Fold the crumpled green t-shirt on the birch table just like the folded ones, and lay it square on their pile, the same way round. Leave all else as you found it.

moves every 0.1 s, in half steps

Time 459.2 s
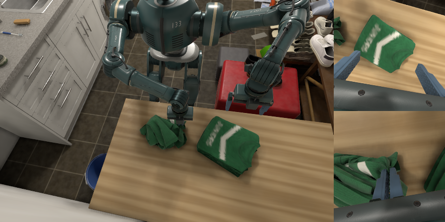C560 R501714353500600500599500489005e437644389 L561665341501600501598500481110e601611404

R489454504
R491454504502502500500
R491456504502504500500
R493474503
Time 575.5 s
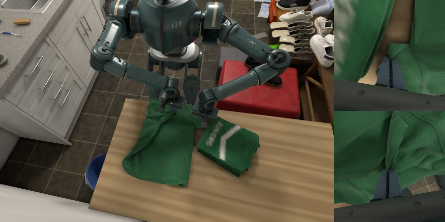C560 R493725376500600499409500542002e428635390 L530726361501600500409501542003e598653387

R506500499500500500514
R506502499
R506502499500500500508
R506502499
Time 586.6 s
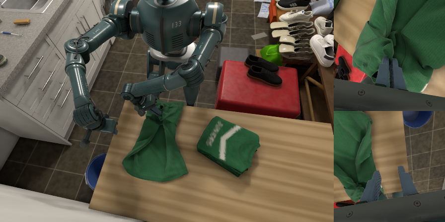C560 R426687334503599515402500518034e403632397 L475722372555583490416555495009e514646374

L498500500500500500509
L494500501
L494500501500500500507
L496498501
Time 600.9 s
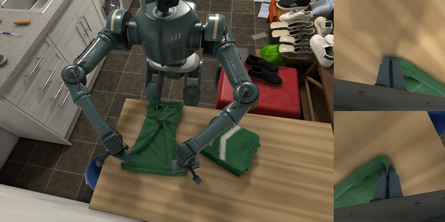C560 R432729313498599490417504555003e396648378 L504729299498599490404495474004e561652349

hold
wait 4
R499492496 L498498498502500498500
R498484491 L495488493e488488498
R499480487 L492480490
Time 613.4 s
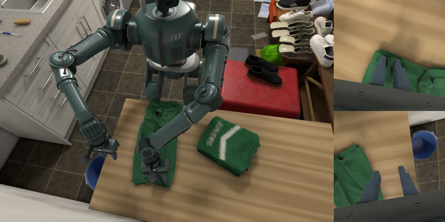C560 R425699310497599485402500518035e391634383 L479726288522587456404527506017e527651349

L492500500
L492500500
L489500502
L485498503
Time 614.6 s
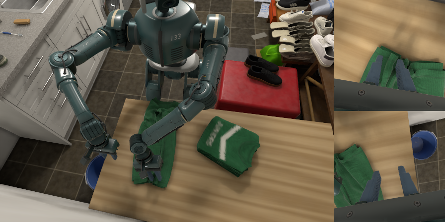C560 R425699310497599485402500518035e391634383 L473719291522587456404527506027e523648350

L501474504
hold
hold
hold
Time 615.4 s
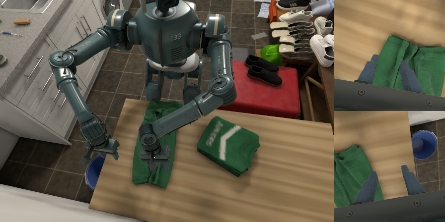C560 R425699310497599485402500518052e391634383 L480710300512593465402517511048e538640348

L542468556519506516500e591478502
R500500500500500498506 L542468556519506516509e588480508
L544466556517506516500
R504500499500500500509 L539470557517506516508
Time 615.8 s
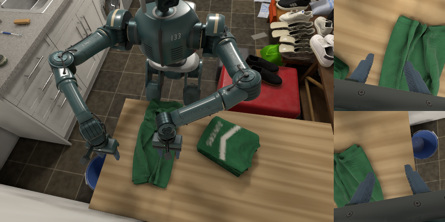C560 R425699310498599486402500518064e390634383 L490703313499597477402503517065e557635349

R518506493498500502500 L524482564516504510500
R535508487496500501508 L508494571514502501508
R542510484496500501500 L499500573511500498500
R542510484496500501508 L499500573511500498508
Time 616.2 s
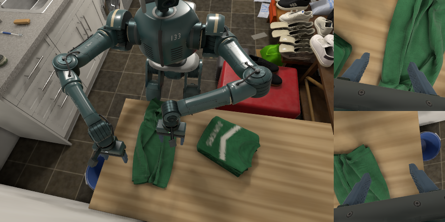C560 R432701307497598483402500518080e395635380 L491702328497599486402500518081e565634351

R542508482494500501500 L499500573511500498500
R542508482494500501508 L499500573511500498508
R544508485494500501500 L499500575511500496500e498490502
R544508485496500501508 L499500573513500497508e496490501
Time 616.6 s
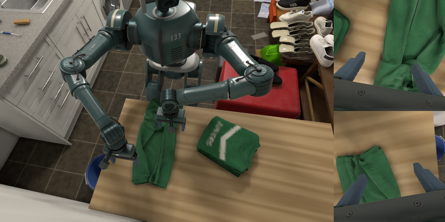C560 R442703303496598479402500518096e401636376 L492702345499600494402500518096e566633352

R542510484496500499500 L499500573513500499500
R542510484494500499503 L498502571511500498503
R542514484494500501500 L489510565508500500500
R542520486 L480520557
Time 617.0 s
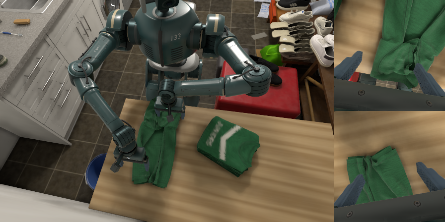C560 R451705300496597475402500518103e409638373 L490703360500600501402500518103e564632351

R541524488498500502500 L475524554504500499500
R541524488496500501505 L475522552504500499505
R542522486 L477522554504500499500
R541522488496500499500 L477524554
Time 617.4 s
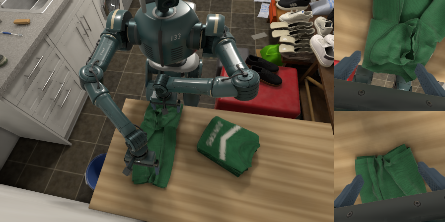C560 R460711297495596473402500518108e418642371 L485708372501600503402500518108e556635349

R541522488 L475524554502500500500
R537520487496500501500 L477520550504500501500
R524512493 L488512530
R509504498
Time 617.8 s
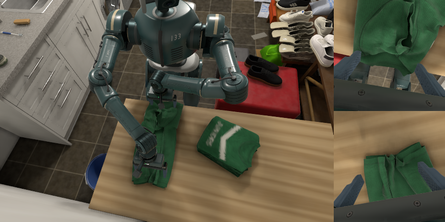C560 R467714295494596471402500518108e426645369 L481712380501600505402500518108e547637348

hold
L500500500
R498502500500500500496 L500502500
R496510499 L500512500498500500500
R494520499500500500493 L498524500e488504500
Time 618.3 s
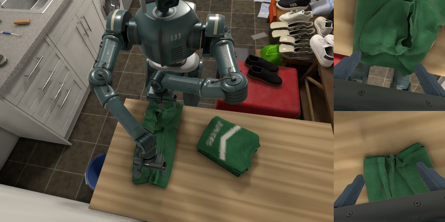C560 R466715295494595471402500518104e426646369 L481713380501600504402500518108e547638348

R492524498 L498530500498500500500
R493524496500500498493 L498528498496500501500
R495524497 L500528500496500501500
R494524499500500500493 L500530500
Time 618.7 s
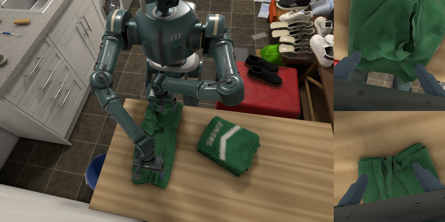C560 R465720294495596471402501518090e425649369 L481719380500600502402500518108e545640348

R494524499 L498530500496500499500
R495522497 L498526500
L500516500
R500504500
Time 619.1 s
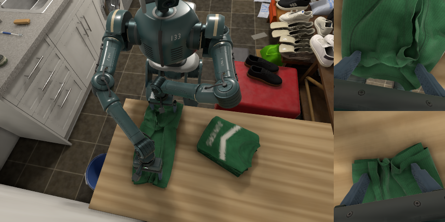C560 R464725294495596471402500518083e426652369 L481725380501600500402501518108e543643347

hold
hold
R500504500 L500504500500500502500
R500508500 L498510500
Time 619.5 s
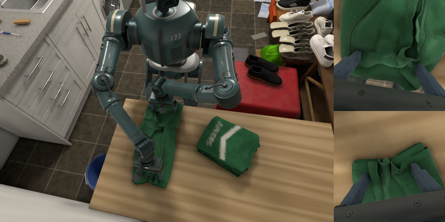C560 R464725294495596471402500518083e426652369 L481725380500600500402500518108e543643347

R500510500 L500512500
R500508500 L500510500
R500510500 L500510500
R500510500 L498510500
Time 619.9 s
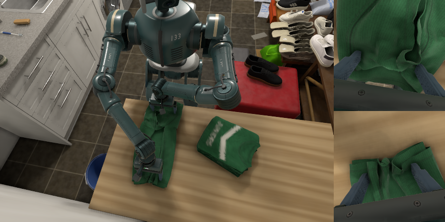C560 R464727294495596471402500518083e426653369 L481728380500600500402500518108e543645347

L498506500
hold
L500502500
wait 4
R500506500 L500502500498500502500
R502508498500502500506
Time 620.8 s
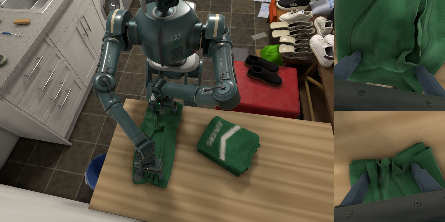C560 R464728294495596471402500518083e426653369 L480728380500600499402500518108e542645347

R502508498 L500502500500500500500
R504508499500500500507
R504508499
R504508499500500500505
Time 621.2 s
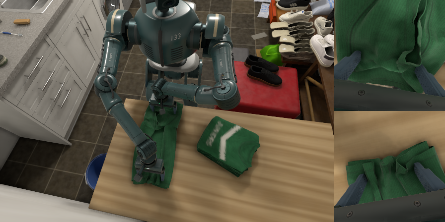C560 R464728293494595471402500519094e428654369 L480728380500600499402500518108e542645347

R506508499
R506508499502500498506
R508508500 L500502500
R506508499500500500505
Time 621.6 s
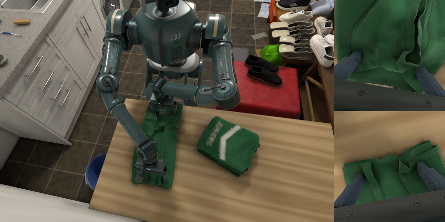C560 R466728293494596471402499519105e430654369 L480728380500600499402500518108e542645347

R506508499
R506508499
L501502504
R504508501 L500502508
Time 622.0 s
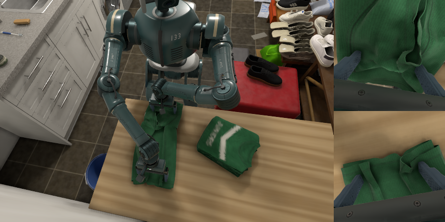C560 R466728293493595471402499519109e431654369 L480728380500600499402500518108e542645347

L500502510
L502502511
L502502511
L502502511
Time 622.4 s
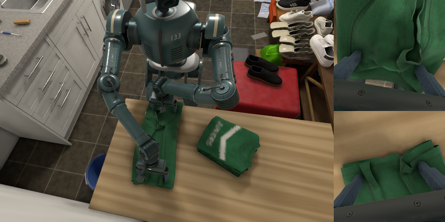C560 R467728293493595471402499519109e431654369 L481728383500600499402500518108e541646347

L502502511
L500502510
L500502512
L501502513
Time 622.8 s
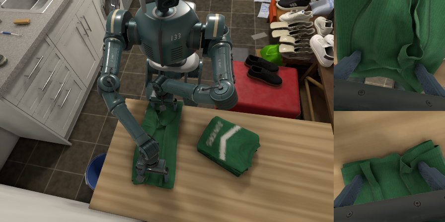C560 R467728293493595471402499519109e431654369 L481728385500600499402500518108e540646347

L502502511
L502502511
L500502510
L500502510
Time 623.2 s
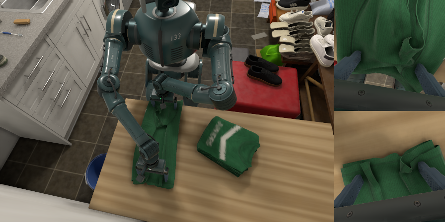C560 R467728293493595471402499519109e430654369 L481728387500600499402500518108e539646347

hold
hold
hold
hold
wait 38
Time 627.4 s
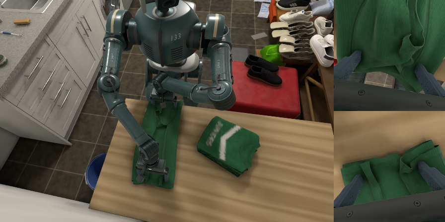C560 R467728293493595471402499519109e430654369 L481728388500600499402500518108e539647347

R502486502500500498500 L502480500
R503466505 L502456500502500500500e505468503
R502452502500500498500 L500446500
R499450504503502496493 L501448496502502500495
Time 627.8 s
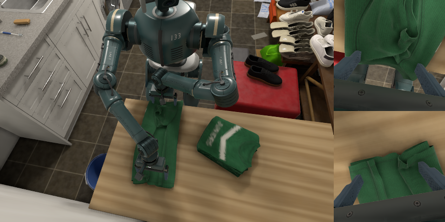C560 R467720294495596471402500519109e428650369 L481719388500600500402500519108e540641348

R482454507503512495500 L514450472502510498500
R465458511504524493486 L527454448500520500488
R458462514506530491500 L531456439500526500500
R456460515506532491492 L531456437500526500492
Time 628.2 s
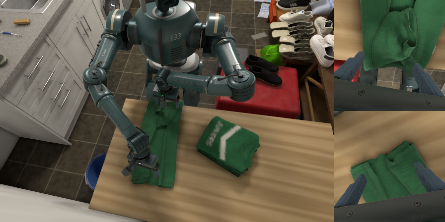C560 R461712296496597475406505534095e421644370 L486710379500600501405500531095e552635349

R456462515506532491500 L531456439500526500500
R458462514506532491492e465472511 L533456439500526500493
R458462514506530493500e469470512 L531456439498526500500
R460464514506530493496 L529458439498528500496
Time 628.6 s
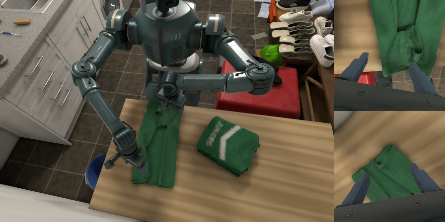C560 R450702300496598480419509558076e412637372 L494699363500600500414499551077e566631352

R476476509506530491500 L513474435497530504500
R491488502508532491497 L500490431497532505496
R498498500508530491500 L494500431496532507500e506508501
R500498500508530491496 L492500431496534507496
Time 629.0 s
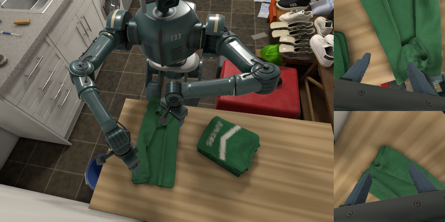C560 R448700301499599485436511576069e411636373 L494697348495600499429497570069e571632354

R498496500507530493500 L492498431494534507500
R500496500506530493496 L492498431494534507496
R500496500506530491500 L491498433496534509500
R498494500508530491496 L491498435496534509496
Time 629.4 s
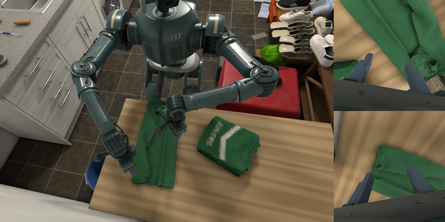C560 R448698301503599490456510589061e412637373 L492696333488599499450495586061e571636353

R500494500507530493500 L491498433496534507500
R502496500506530493496 L491498433494534507496
R500496500506530491500 L491498433494534507500
R498496500508530491496 L491496435496534507497
